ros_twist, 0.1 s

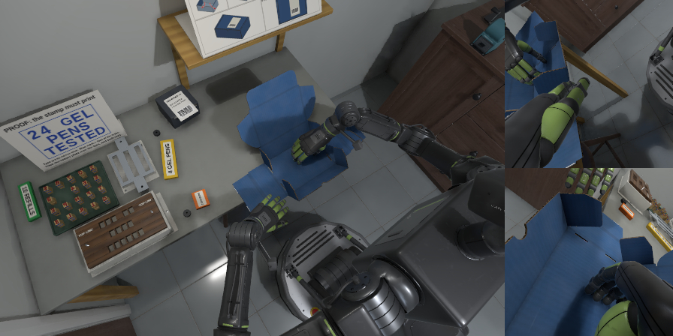R 436 -44 757, 1 0 -100, 14 99 0, 56, tips 15 12 124, 21 85 125, 4 83 125, -13 85 122, -28 87 109. L 330 253 775, 14 7 -99, -8 99 6, 30, tips 55 -104 74, 27 -144 96, 4 -154 102, -18 -145 97, -40 -123 85. Base. Camera 223 429 1668, 29 -28 -91, -59 -81 6

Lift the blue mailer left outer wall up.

right_twist: {linear: {x: -0.003, y: -0.002, z: 0.002}, angular: {x: 0.00, y: 0.00, z: 0.00}}
right_gripper: {position: 0.059}
right_thumb: {thumb_x: 0.000, thumb_y: 0.000, thumb_z: 0.000}
right_index: {index_x: 0.000, index_y: 0.000, index_z: 0.000}
right_middle: {middle_x: 0.000, middle_y: 0.000, middle_z: 0.000}
right_ring: {ring_x: 0.000, ring_y: 0.000, ring_z: 0.000}
right_little: {little_x: 0.000, little_y: 0.000, little_z: 0.000}
left_twist: {linear: {x: -0.115, y: 0.020, z: -0.174}, angular: {x: -0.76, y: 0.09, z: 0.36}}
left_gripper: {position: 0.030}
left_thumb: {thumb_x: 0.000, thumb_y: 0.000, thumb_z: 0.000}
left_index: {index_x: 0.000, index_y: 0.000, index_z: 0.000}
left_middle: {middle_x: 0.000, middle_y: 0.000, middle_z: 0.000}
left_ring: {ring_x: 0.000, ring_y: 0.000, ring_z: 0.000}
left_little: {little_x: 0.000, little_y: 0.000, little_z: 0.000}
cmd_vel: {linear: {x: 0.000, y: 0.000}, angular: {z: 0.00}}
